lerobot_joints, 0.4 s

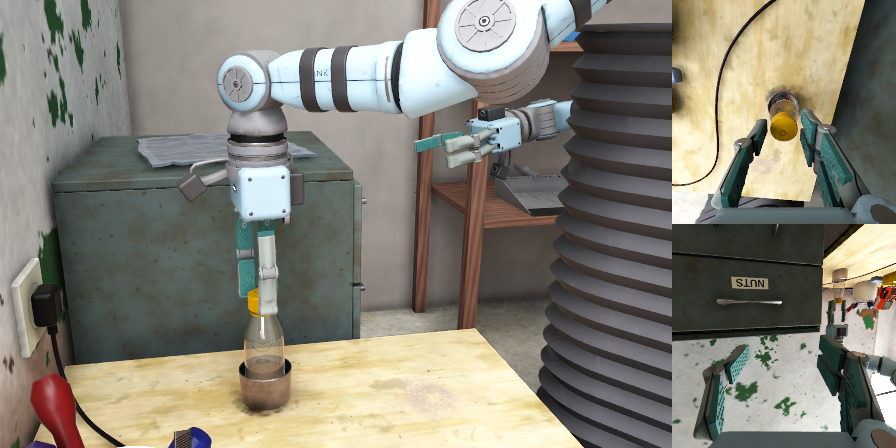R joints 25 1 51 87 -67 -100, 501 -11 231, 37 92 -16, -92 38 3, 85. L joints 33 29 50 24 -87 -137, 426 440 138, 0 0 -100, 87 -49 0, 42. Torso joints 137. Camera -79 860 414, 65 -70 -29, -73 -68 0
{"right_j1.pos": 25.4, "right_j2.pos": 1.2, "right_j3.pos": 50.7, "right_j4.pos": 86.9, "right_j5.pos": -67.3, "right_j6.pos": -99.6, "right_grip.pos": 71, "left_j1.pos": 33.2, "left_j2.pos": 29.1, "left_j3.pos": 49.8, "left_j4.pos": 24.1, "left_j5.pos": -86.9, "left_j6.pos": -137.4, "left_grip.pos": 35, "t1.pos": 137.1}

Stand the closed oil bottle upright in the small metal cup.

{"right_j1.pos": 25.4, "right_j2.pos": 1.2, "right_j3.pos": 50.7, "right_j4.pos": 86.9, "right_j5.pos": -67.4, "right_j6.pos": -99.6, "right_grip.pos": 71, "left_j1.pos": 32.4, "left_j2.pos": 31.9, "left_j3.pos": 61.0, "left_j4.pos": 26.9, "left_j5.pos": -97.1, "left_j6.pos": -134.0, "left_grip.pos": 51, "t1.pos": 137.2}
